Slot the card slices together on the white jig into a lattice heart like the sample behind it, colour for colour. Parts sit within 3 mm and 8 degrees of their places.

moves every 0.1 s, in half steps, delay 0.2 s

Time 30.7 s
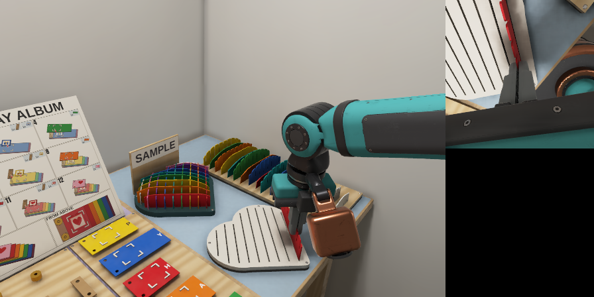C526 R544613385501600507600499507001

R501506497496500500500
R504508498491500500500
R502508499486500499500
R501506502488500499500
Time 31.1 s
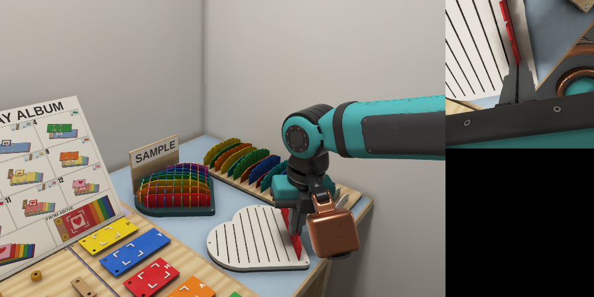C526 R544614385500600505600499507001

hold
hold
hold
R501498497500500500511
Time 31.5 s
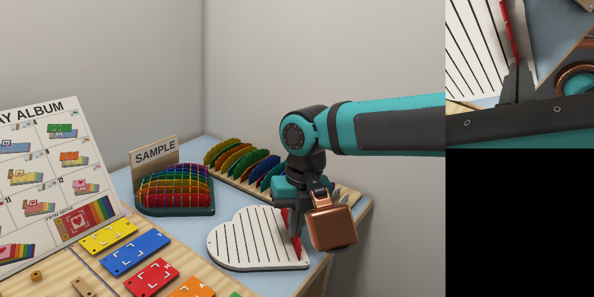C526 R544615385501600499600499507001

hold
hold
hold
hold
